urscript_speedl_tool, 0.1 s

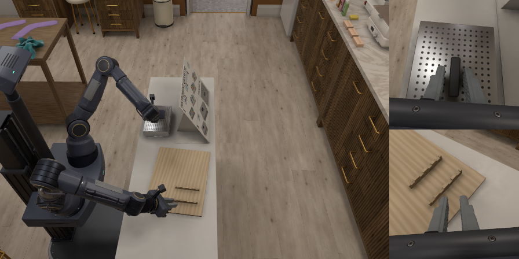R -108 1200 693, 57 71 42, 59 0 -81, 16. L -222 1241 1265, 3 75 67, 100 1 -5, 27. Base. Camera 1306, -1 73 68, 100 1 0

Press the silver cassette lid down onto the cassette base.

speedl(in_tool([0.000, 0.000, 0.000, 0.00, 0.00, 0.00]), a=5) # right
rq_move(217) # right
speedl(in_tool([0.058, -0.012, -0.122, 0.01, 0.04, 0.01]), a=5) # left
rq_move(100) # left
set_base([0.000, 0.000, 0.00])
